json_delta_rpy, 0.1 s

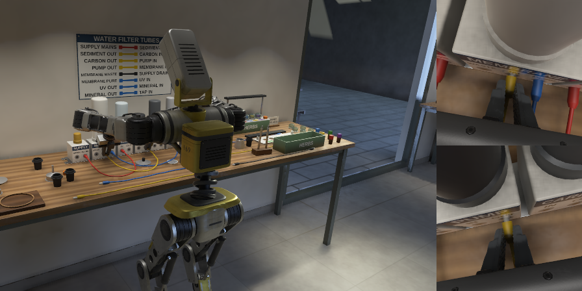R 624 -106 39, 48 0 -88, 0 -100 0, 13. L 627 129 40, 49 -1 -87, -1 -100 1, 13. Base. Camera -1174 801 727, 75 -58 -31, -59 -80 7

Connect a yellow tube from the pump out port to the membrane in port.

{"right": {"position": {"x": 2.6, "y": -0.6, "z": -0.5}, "rotation": {"roll": 0.0, "pitch": -0.2, "yaw": 0.0}, "grip": 0.00}, "left": {"position": {"x": 2.3, "y": 0.5, "z": 0.0}, "rotation": {"roll": 0.0, "pitch": -0.2, "yaw": 0.0}, "grip": 0.00}}
